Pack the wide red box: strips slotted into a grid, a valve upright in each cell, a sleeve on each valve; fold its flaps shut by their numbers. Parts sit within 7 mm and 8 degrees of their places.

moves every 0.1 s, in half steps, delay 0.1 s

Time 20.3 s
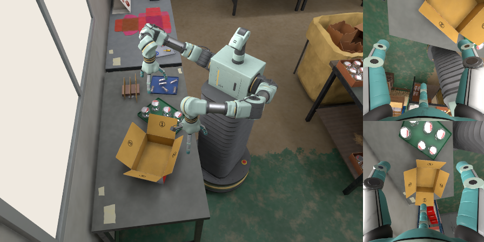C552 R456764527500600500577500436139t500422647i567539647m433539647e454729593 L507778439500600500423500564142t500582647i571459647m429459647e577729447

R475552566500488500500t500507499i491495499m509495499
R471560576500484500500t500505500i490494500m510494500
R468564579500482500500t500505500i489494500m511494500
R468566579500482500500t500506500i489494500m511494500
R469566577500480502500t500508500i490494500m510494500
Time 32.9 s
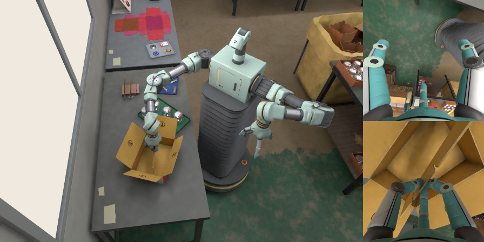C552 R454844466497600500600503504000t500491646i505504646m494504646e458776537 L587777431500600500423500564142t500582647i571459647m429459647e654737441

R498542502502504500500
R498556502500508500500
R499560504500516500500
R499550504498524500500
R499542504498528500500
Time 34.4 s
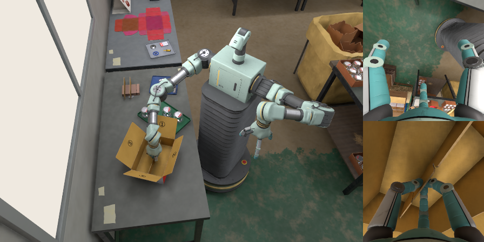C552 R454869466496600502597504474000t500491646i505504646m494504646e463792534 L587777431500600500423500564142t500582647i571459647m429459647e654737440

hold
hold
Rt500508496i491494494m510494494
Rt500499500i499500500m501500500
Rt500499500i501501500m499501500
Rt500498500i502501500m498501500
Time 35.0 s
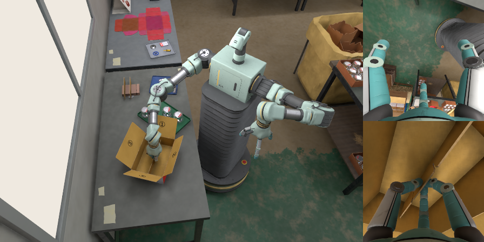C552 R454869466496600501597504474002t500489647i506505646m494505646e463792534 L587777431500600500423500564142t500582647i571459647m429459647e654737440

Rt500497499i503501499m497501499
Rt500492500i508504500m493503500
Rt500492500i509504500m492504500
Rt500495501
Rt500499500
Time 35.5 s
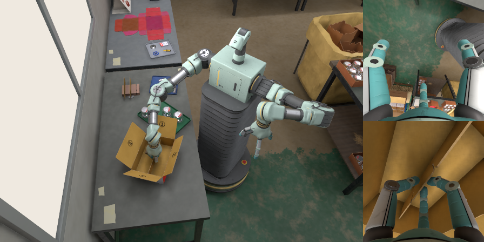C552 R454869466496600502597504475019t500481646i514509646m486509646e463793534 L587777431500600500423500564142t500582647i571459647m429459647e654737440

Rm498500501
Rm499500501
hold
hold
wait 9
Rt500505500i497498500m505497500
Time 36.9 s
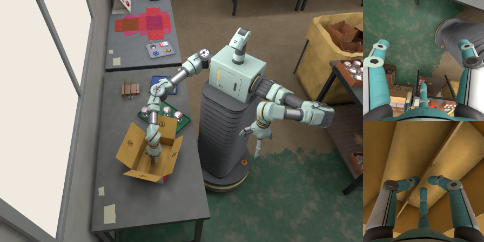C552 R454869466496600502597504475023t500481646i517510646m483510647e463792534 L587777431500600500423500564142t500582647i571459647m429459647e654737440

hold
Rt500505500i497498500m505497499
Rt500505500i497498500m505497499
Rt500505500i497498500m505497500
Rt500505500i497498500
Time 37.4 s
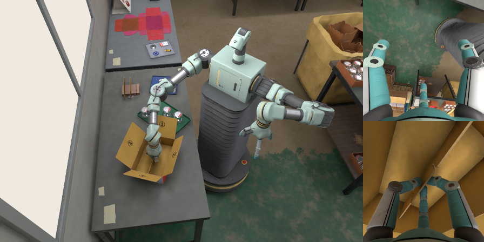C552 R454869466496600502597504475010t500488647i513508646m490506646e463792534 L587777431500600500423500564142t500582647i571459647m429459647e654737440

Rt500499500i496498500m499500500
Rt500499499i496498500m499500499
Ri496497500
Ri496497500
Ri496497500
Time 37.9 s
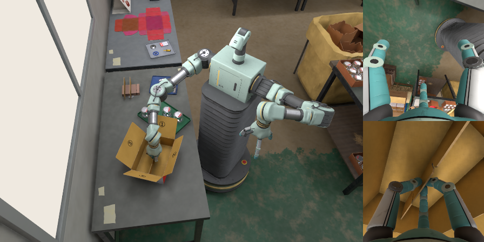C552 R454869466496600502597504475006t500488646i508505647m490506646e463792534 L587777431500600500423500564142t500582647i571459647m429459647e654737440

Rt500502499i497498498m502498499
Rt500508496i491494493m510494494
Rt500514493i485490488m517490489
Rt500515491i483489487m518489487
Rt500515492i484490488m516490488
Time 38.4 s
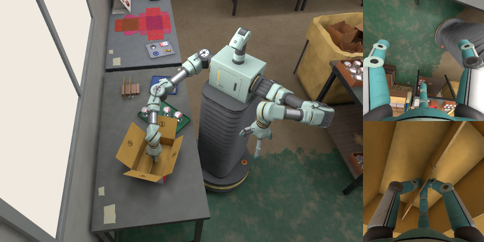C552 R454869466496600502597504475000t500490645i505503645m494504645e463792534 L587777431500600500423500564142t500582647i571459647m429459647e654737440

Rt500514492i483490487
Rm516490489
hold
hold
R501496504500502498500
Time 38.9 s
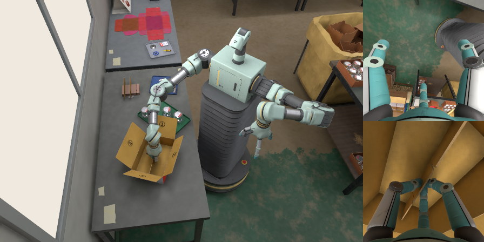C552 R454869466496600502597504475000t500490645i505503645m494504644e463792534 L587777431500600500423500564142t500582647i571459647m429459647e654737440

hold
R502494502500504500500
R502494502500506500500
hold
R501496504500506500500
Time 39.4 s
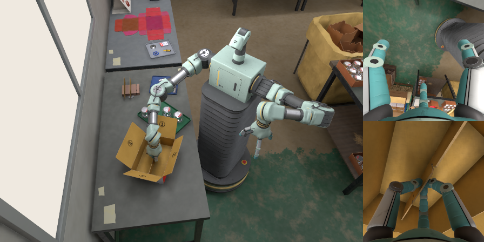C552 R454869466497600502596504472000t500490645i505503645m494504644e463792533 L587777431500600500423500564142t500582647i571459647m429459647e654737440

hold
R501498504500504500500
R499502504
R499506504
hold
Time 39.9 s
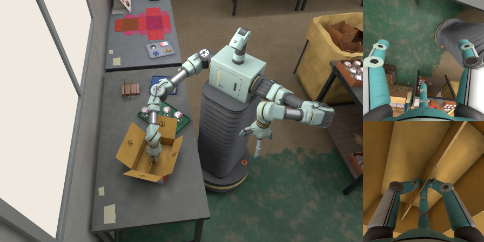C552 R454869466497600502595504469000t500490645i505503645m494504644e463792533 L587777431500600500423500564142t500582647i571459647m429459647e654737440

R501502504
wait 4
Rt500510495i487492491m512493492
Rt500504498i495497497m504497497
Rt500499500i501500500m499500500
Rt500498500i502501500m498501500
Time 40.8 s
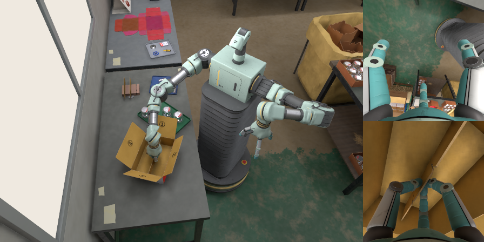C552 R454870466497600502595504469000t500489645i505503645m493504645e464793533 L587777431500600500423500564142t500582647i571459647m429459647e654737440

Rt500497500i503501500m498501500
Rt500496500i503502500m497502500
Rt500493500i510505500m494503501
Rt500495501i509505501m493503502
Rm495503501
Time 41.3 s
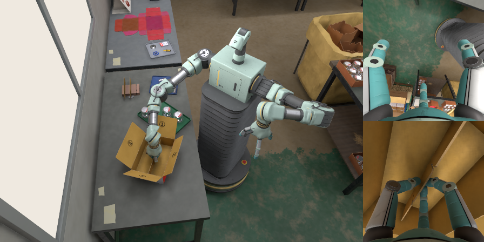C552 R454870466497600502595504469011t500483646i510506645m489507645e464793533 L587777431500600500423500564142t500582647i571459647m429459647e654737440

Rm497502501
hold
hold
Rm499500500
hold
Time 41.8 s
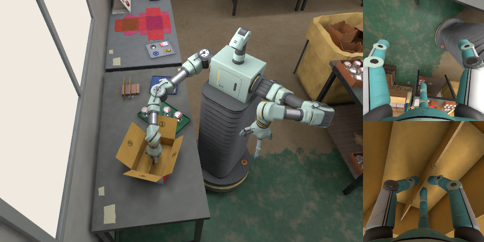C552 R454870466497600502595504469022t500480647i516510646m484510647e464793533 L587777431500600500423500564142t500582647i571459647m429459647e654737440

hold
hold
hold
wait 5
R502490502
R504480501
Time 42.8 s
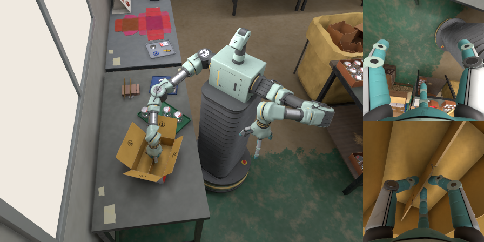C552 R454870466497600502595504469023t500480647i516510646m483509647e464793533 L587777431500600500423500564142t500582647i571459647m429459647e654737440

R504468501
R504460503
R503462505
R503468505
R502478502
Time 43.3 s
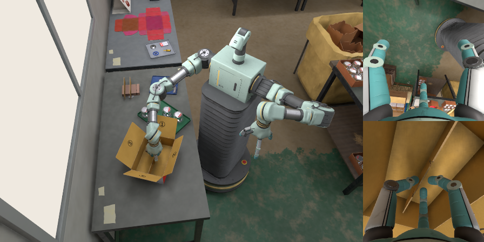C552 R455864466497600502595504469023t500480647i516510646m483509647e462790534 L587777431500600500423500564142t500582647i571459647m429459647e654737440

hold
hold
hold
R501488504t500499500i502501500m499501500
R501476506
R498452508m499501500
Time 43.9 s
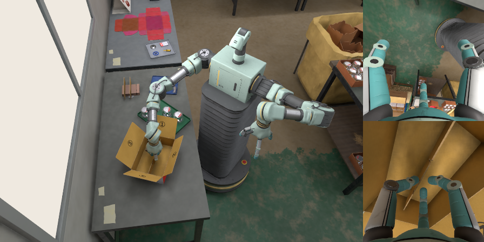C552 R455862466497600502595504469023t500480647i517510646m483510647e462788534 L587777431500600500423500564142t500582647i571459647m429459647e654737440

R496430511500498500500
R494404519500496500500
R490388533500494498500
R484382552500492498500
R478386571500492498500
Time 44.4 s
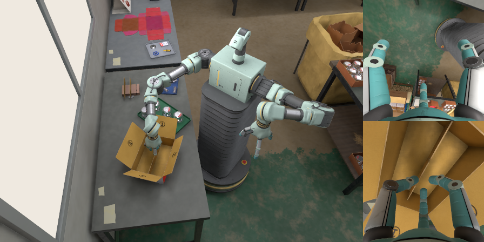C552 R454847468497600502596504471026t500479647i518511646m482510647e458778537 L587777431500600500423500564142t500582647i571459647m429459647e654737440

R470402592500490498500
R465420607500490498500
R460444621500490498500
R459462627500492498500
R456480632500492498500
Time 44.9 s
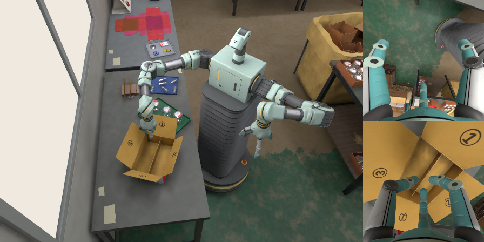C552 R447828486498600502598503478026t500479647i518511646m482510647e449766556 L587777431500600500423500564142t500582647i571459647m429459647e654737440

R456492634500490498500
R456504634500490500500
R456510632500490500500
R456516632500492500500
R458518632500490498500
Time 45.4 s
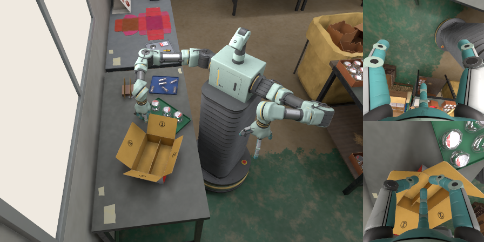C552 R438826514498600501599502485026t500479647i518511646m482510647e444765584 L587777431500600500423500564142t500582647i571459647m429459647e654737440

R458520632500490498500
R458520630500490500500
R456522630500492500500
R458522630500492500500
R458522630500490498500
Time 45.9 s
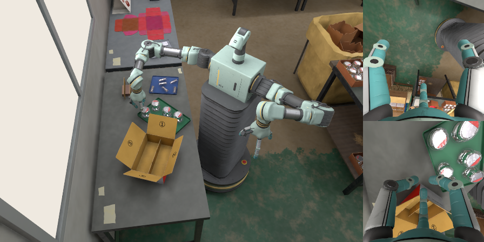C552 R428831541499600501600501491026t500479647i518511646m482510647e446768610 L587777431500600500423500564142t500582647i571459647m429459647e654737440

R458520630500490500500
R458520630500490500500
R458520630500490500500
R458520630500490500500
R458522630500492500500
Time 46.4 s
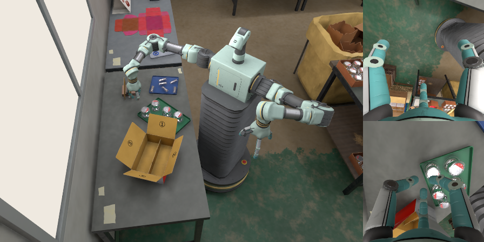C552 R418836569499600500600501499026t500479647i518511646m482510647e454771630 L587777431500600500423500564142t500582647i571459647m429459647e654737440

R458522630500492500500
R458524630500492500500 L504498501
R458524630500490500500
R459526628500490500500
R459528627500492500500
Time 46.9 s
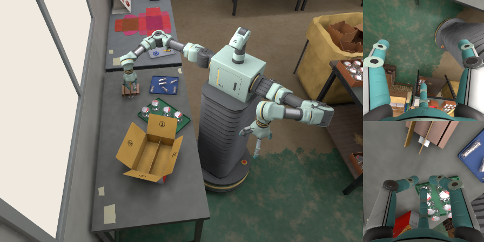C552 R409842596500600500600500505026t500479647i518511646m482510647e462773642 L587777431500600500423500564142t500582647i571459647m429459647e654737440

R460532623502492500500
R465536609
R472536592
R482532562
R491524537
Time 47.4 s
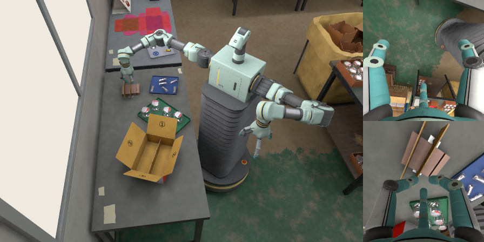C552 R400849621501600500599499510026t500479647i518511646m482510647e464773644 L587777431500600500423500564142t500582647i571459647m429459647e654737440

R497514516
hold
hold
hold
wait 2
R504496499
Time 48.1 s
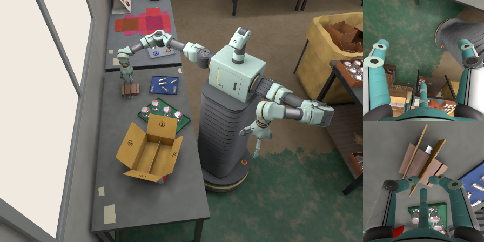C552 R398853626500600500599500510026t500479647i518511646m482510647e463774644 L587777431500600500423500564142t500582647i571459647m429459647e654737440

R507496497
hold
R505496497
hold
hold
hold
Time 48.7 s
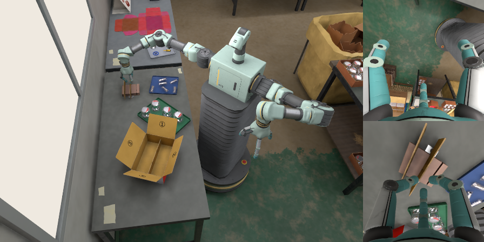C552 R398853625500600500599500510026t500479647i518511646m482510647e463774644 L587777431500600500423500564142t500582647i571459647m429459647e654737440

R504506501
R504516501
R502536500
R500550498500498500500
R500554500
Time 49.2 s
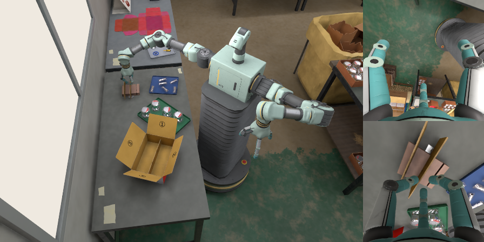C552 R398857625500600500599500510026t500479647i518511646m482510647e463774643 L587777431500600500423500564142t500582647i571459647m429459647e654737440

R502548498
R504536501
R504526501
R504514501
hold
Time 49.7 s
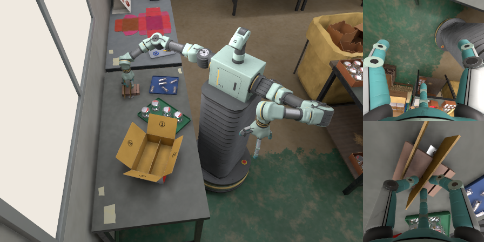C552 R398867625501600500599499511026t500479647i518511646m482510647e460776639 L587777431500600500423500564142t500582647i571459647m429459647e654737440

R502500500
R502498500
hold
hold
Rt500505500i496498500m504497500
hold
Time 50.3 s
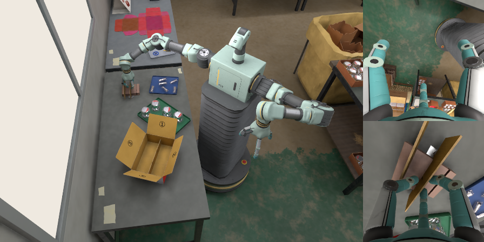C552 R398867625500600500599500511025t500480647i518511646m482510647e460776638 L587777431500600500423500564142t500582647i571459647m429459647e654737440

Rt500505500i496498500m504497500
Rt500505500i496497500m505498500
Rt500505500i496497500m505498500
Rt500505500i496497500m505498500
Rt500506500i496498500m505497500
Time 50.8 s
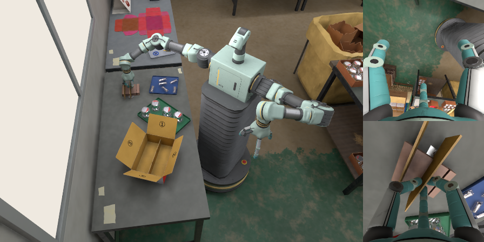C552 R398867625500600500599500511009t500488647i512507647m489507647e460776638 L587777431500600500423500564142t500582647i571459647m429459647e654737440

Rt500501500i496498500m505497500
Ri495497500m500499499
Ri495496500
Ri495496499
Rt500512494i489493492m513492493
